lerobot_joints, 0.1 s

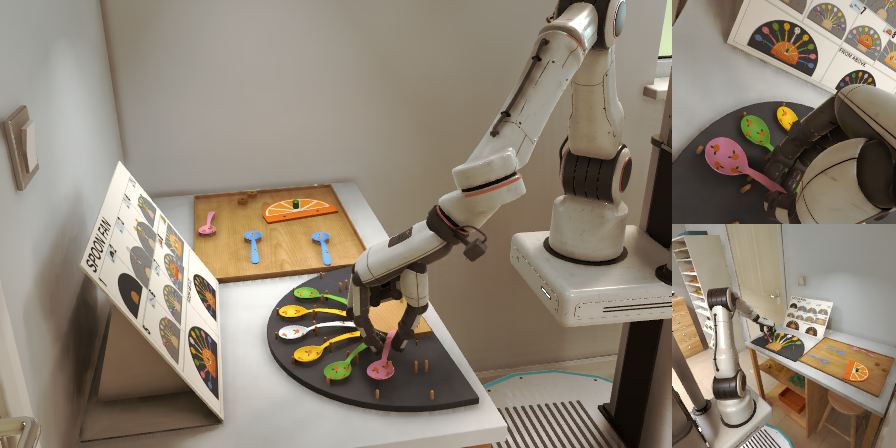R joints -47 21 100 -61 59 76, 560 374 52, 1 0 -100, 96 -30 1, 7, tips 21 52 177, 34 81 178, 9 80 178, -14 60 80, -31 59 72. Torso joints 387. Base. Camera 732 1252 627, -10 -91 -39, -99 12 -2
{"j1.pos": -47.1, "j2.pos": 21.1, "j3.pos": 100.2, "j4.pos": -61.0, "j5.pos": 58.7, "j6.pos": 75.9, "grip.pos": 5, "thumb_x.pos": 21.2, "thumb_y.pos": 52.1, "thumb_z.pos": 176.6, "index_x.pos": 33.9, "index_y.pos": 80.6, "index_z.pos": 177.7, "middle_x.pos": 9.2, "middle_y.pos": 80.5, "middle_z.pos": 177.9, "ring_x.pos": -14.2, "ring_y.pos": 60.3, "ring_z.pos": 79.9, "little_x.pos": -31.3, "little_y.pos": 59.2, "little_z.pos": 71.9, "t1.pos": 387.0, "forward.pos": 0.0, "left.pos": 0.0, "turn_left.pos": 0.0}

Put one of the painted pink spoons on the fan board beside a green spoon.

{"j1.pos": -47.2, "j2.pos": 21.7, "j3.pos": 100.8, "j4.pos": -61.4, "j5.pos": 57.8, "j6.pos": 77.2, "grip.pos": 0, "thumb_x.pos": 21.5, "thumb_y.pos": 61.1, "thumb_z.pos": 174.1, "index_x.pos": 32.5, "index_y.pos": 77.1, "index_z.pos": 176.5, "middle_x.pos": 8.2, "middle_y.pos": 75.5, "middle_z.pos": 175.4, "ring_x.pos": -14.4, "ring_y.pos": 60.5, "ring_z.pos": 79.9, "little_x.pos": -30.8, "little_y.pos": 59.2, "little_z.pos": 71.7, "t1.pos": 387.0, "forward.pos": 0.0, "left.pos": -0.1, "turn_left.pos": 0.0}
